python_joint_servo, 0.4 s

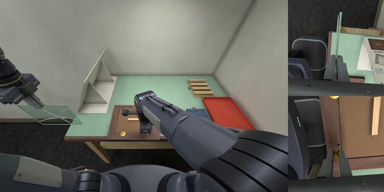R joints -92 34 -61 113 15 61 -66, 305 -6 940, 0 0 -100, 100 0 0, 11. L joints -80 11 -114 81 -6 93 55, 328 435 1111, 0 0 -100, 100 0 0, 2. Torso joints 437. Base. Head 0 46. Camera 52 1 1452, 70 0 -72, 0 -100 0
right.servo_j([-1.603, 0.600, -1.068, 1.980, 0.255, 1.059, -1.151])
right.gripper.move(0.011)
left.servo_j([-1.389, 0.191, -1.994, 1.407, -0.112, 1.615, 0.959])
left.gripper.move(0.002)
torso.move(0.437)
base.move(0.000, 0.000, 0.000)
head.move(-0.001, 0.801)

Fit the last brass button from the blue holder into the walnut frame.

right.servo_j([-1.523, 0.655, -1.002, 1.992, 0.299, 0.993, -1.189])
right.gripper.move(0.000)
left.servo_j([-1.389, 0.191, -1.994, 1.405, -0.111, 1.617, 0.958])
left.gripper.move(0.000)
head.move(0.002, 0.800)
